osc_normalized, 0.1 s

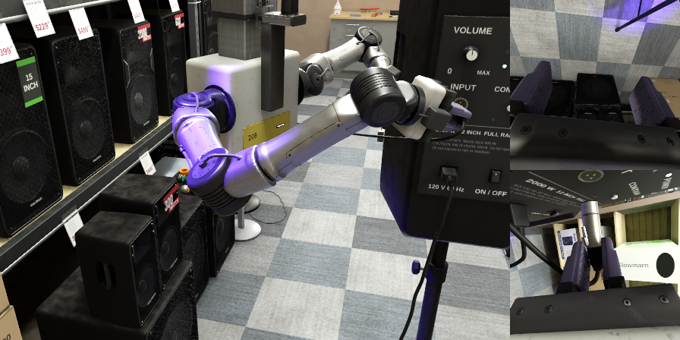R 670 -169 1530, 45 84 -31, 29 19 94, 18. L 279 424 1149, 6 -2 -100, 39 -92 5, 94. Base. Camera 956 -1005 1806, -61 67 -42, 74 67 0

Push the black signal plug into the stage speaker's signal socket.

[-0.010, 0.033, 0.001, -0.006, -0.002, -0.002, 1.00, 0.000, 0.000, 0.000, 0.000, 0.000, 0.000, -1.00, 0.000, 0.000, 0.000]
